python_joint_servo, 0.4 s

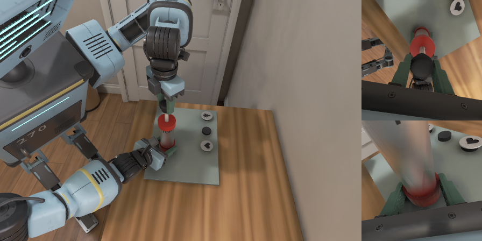R joints 123 -3 -117 91 -68 -2 -18, 412 255 30, -3 90 -43, 100 3 0, 58. L joints -11 127 65 116 -58 93 -43, 410 254 237, 1 0 -100, 98 -19 1, 35. Torso joints 378. Base. Camera 727 -85 733, -38 51 -77, 77 64 4
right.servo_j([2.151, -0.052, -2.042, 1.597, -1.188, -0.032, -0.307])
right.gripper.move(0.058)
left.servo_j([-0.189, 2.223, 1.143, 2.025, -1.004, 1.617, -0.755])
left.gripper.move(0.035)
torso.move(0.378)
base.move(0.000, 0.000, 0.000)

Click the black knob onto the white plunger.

right.servo_j([2.140, -0.051, -2.038, 1.592, -1.194, -0.029, -0.310])
right.gripper.move(0.045)
left.servo_j([-0.222, 2.211, 1.161, 2.035, -1.026, 1.614, -0.748])
left.gripper.move(0.020)
torso.move(0.379)
